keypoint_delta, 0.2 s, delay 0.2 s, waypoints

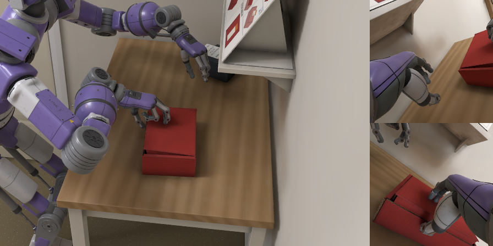R -50 1025 1279, 36 93 -2, 93 -37 -5, 60, tips 15 9 124, 24 83 125, 7 84 125, -10 40 66. L 84 977 1470, 24 94 -25, -64 35 68, 44, tips 15 -23 124, 24 -96 125, 6 -69 125, -10 -40 66. Base. Camera 1892, 3 63 78, 100 -4 0

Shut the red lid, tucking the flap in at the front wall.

R491516498516497499505494500t500501500i500502500m500496500r500500500 L458499589544489478540474501t500499500i500506500m500501500r500500500
